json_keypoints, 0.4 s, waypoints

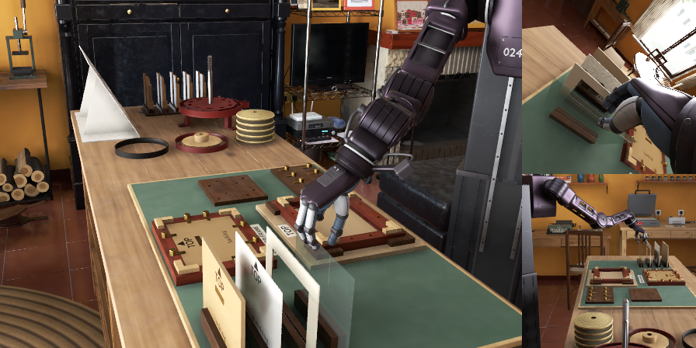R 665 -207 171, 0 0 -100, 77 -64 0, 17, tips 13 24 105, 19 54 105, 5 54 105, -8 34 55, -18 33 50. Base. Camera 1389 79 568, -82 -45 -35, -49 87 2
{"arm": {"points": [665.5, -206.6, 290.7, 651.0, -195.0, 170.6, 679.5, -219.0, 170.7], "thumb": [12.6, 24.1, 104.6], "index": [19.4, 54.3, 105.2], "middle": [5.0, 53.7, 105.1], "ring": [-8.2, 33.5, 55.2], "little": [-17.7, 32.6, 49.6]}, "base": [0.0, 0.0, 0.000]}

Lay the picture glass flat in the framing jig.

{"arm": {"points": [664.8, -207.5, 264.8, 650.8, -195.1, 144.8, 679.3, -219.1, 144.8], "thumb": [12.6, 24.4, 105.1], "index": [19.4, 54.2, 105.2], "middle": [5.1, 53.8, 105.3], "ring": [-8.2, 33.4, 55.1], "little": [-17.6, 33.1, 49.7]}, "base": [0.0, 0.1, 0.000]}
